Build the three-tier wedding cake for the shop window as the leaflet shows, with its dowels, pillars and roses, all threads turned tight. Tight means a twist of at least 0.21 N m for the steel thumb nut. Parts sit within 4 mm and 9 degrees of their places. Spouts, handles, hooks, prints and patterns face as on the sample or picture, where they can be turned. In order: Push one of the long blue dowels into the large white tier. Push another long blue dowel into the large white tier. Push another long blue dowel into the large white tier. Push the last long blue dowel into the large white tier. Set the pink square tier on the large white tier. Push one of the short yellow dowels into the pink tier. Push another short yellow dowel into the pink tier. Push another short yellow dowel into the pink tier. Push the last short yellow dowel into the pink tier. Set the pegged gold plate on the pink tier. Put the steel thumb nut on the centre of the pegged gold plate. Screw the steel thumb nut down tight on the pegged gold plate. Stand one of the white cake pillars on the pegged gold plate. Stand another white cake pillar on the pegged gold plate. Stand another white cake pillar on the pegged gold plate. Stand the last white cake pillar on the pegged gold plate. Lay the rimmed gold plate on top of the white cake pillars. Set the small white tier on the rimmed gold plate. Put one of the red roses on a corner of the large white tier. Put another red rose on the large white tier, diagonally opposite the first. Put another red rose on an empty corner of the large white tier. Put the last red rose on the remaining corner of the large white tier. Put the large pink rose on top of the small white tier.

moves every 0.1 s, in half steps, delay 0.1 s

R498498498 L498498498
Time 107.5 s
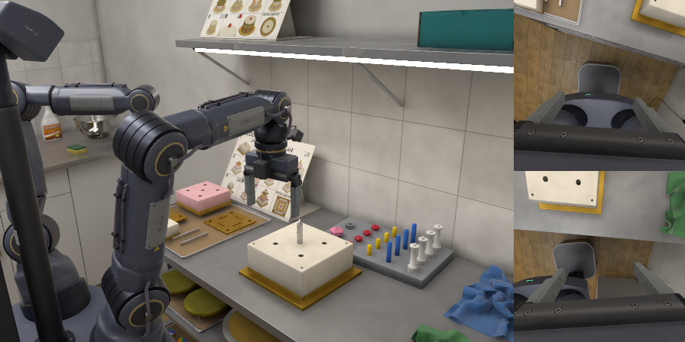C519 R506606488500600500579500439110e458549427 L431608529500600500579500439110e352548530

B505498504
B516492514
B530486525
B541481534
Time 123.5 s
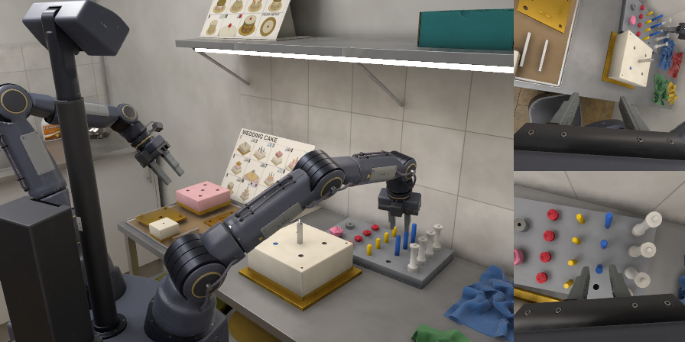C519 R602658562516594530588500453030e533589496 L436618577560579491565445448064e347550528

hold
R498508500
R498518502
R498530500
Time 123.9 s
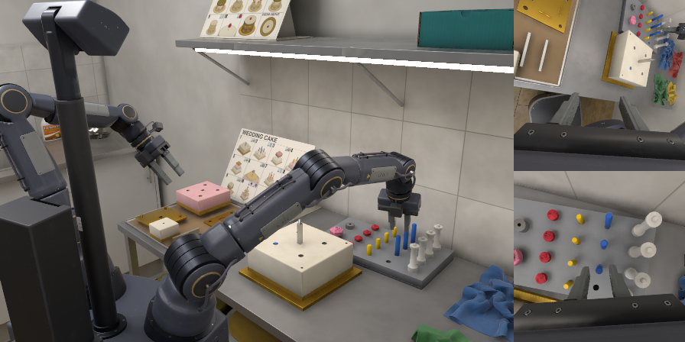C519 R602659562516594530588500453030e533589496 L436618577560579491565445448064e347550528

R498534498
R498530498
R496520500
hold
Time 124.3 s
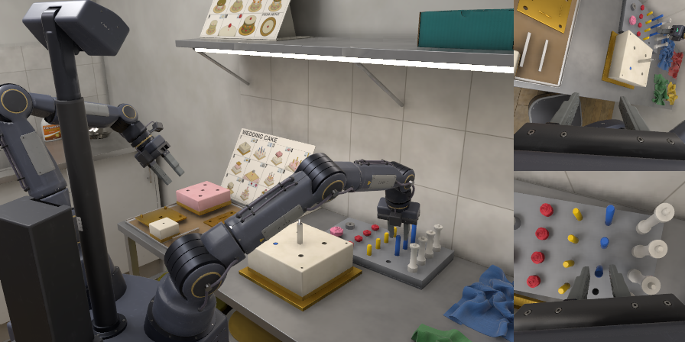C519 R602666563516594530588500453030e534591496 L436618577560579491565445448064e347550528

R498500498
hold
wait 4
R496496500
hold
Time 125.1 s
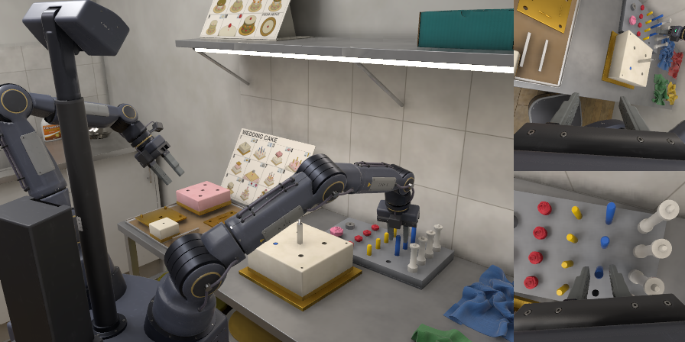C519 R602667563516594530588500453030e534591496 L436618577560579491565445448064e347550528

hold
hold
R498498498500500500470
hold
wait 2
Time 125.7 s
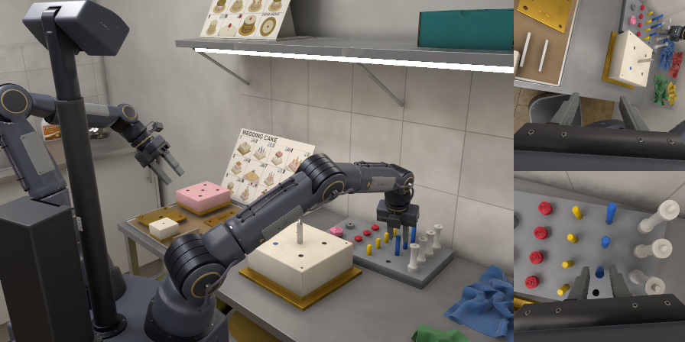C519 R602667563516594530588500453014e534591496 L436618577560579491565445448064e347550528

hold
hold
R498488498
R498472498
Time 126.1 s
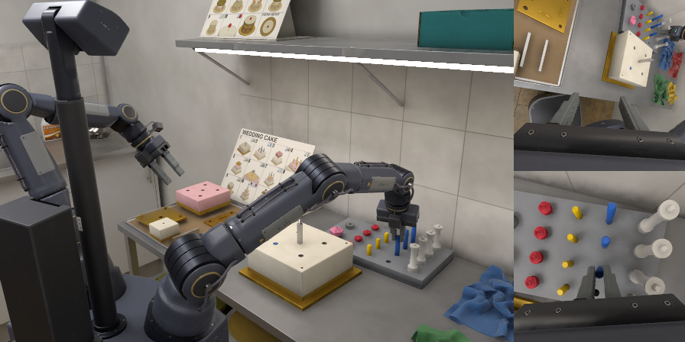C519 R602666563516594530588500453012e534591496 L436618577560579491565445448064e347550528

R496450498
R492430499
R475420492500496500500
R452420482500494500500
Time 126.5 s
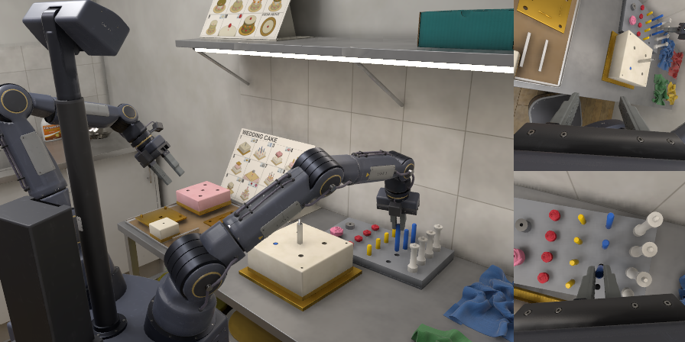C519 R600653562516594530589500454012e531585494 L436618577560579491565445448064e347550528

R432428473500492500500
R415440467500490500500
R407456463500490502500
R405466463498490502500
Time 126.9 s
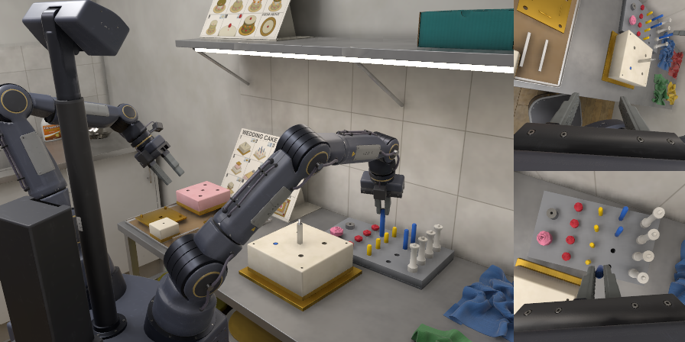C519 R583640555514594532591500460012e520568483 L436618577560579491565445448064e347550528

R401472462498490500500
R399478462500490500500
R401484462500490502500
R399488460500490502500
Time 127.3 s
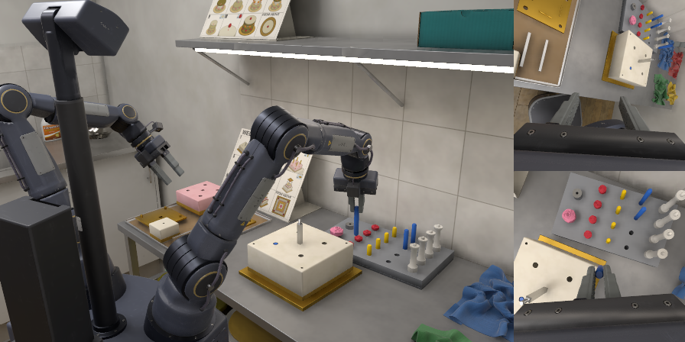C519 R562635547512594532594499466012e507557471 L436618577560579491565445448064e347550528

R399492460500490502500
R397496460500490500500
R399502462498490500500
R401508462498492502500
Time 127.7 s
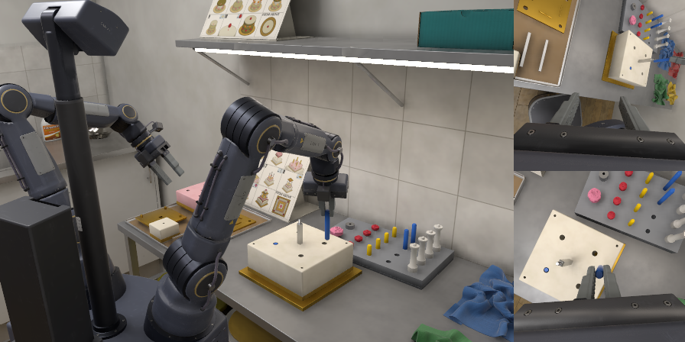C519 R537635538510594533597499474012e494551459 L436618577560579491565445448064e348550529

R417514466500494502500
R442520477500496500500
R469516486
R488508495500498502500
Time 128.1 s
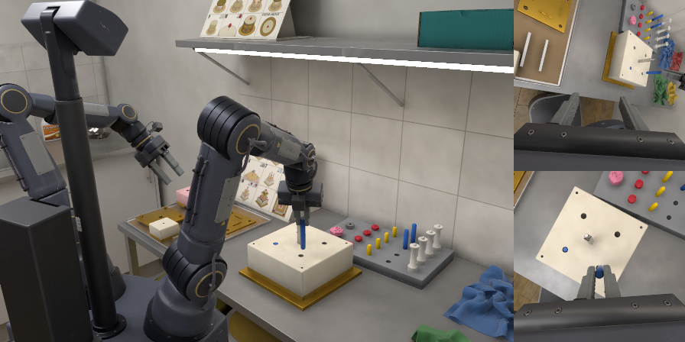C519 R526639534508594533597500476012e487549453 L436618577560579491565445448064e348550529

hold
R500498498500500500500
R500498498
hold
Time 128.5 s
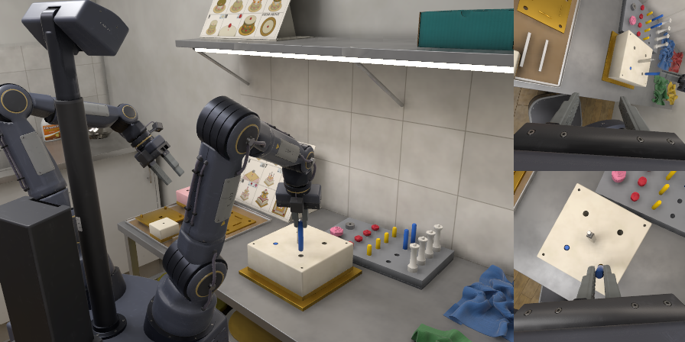C519 R526639534508594533597500477012e487549453 L436618577560579491565445448064e348550529

R500506500
R500520498
R500528498
R500530498
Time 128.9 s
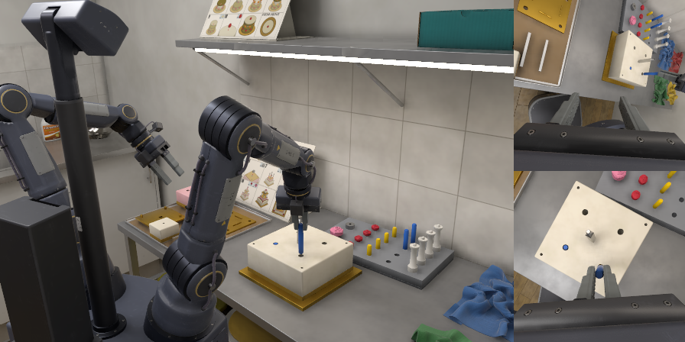C519 R526642534508594533597500477012e489550454 L436618577560579491565445448064e348550529

R500536498
R498548498
R500560498
R500564498
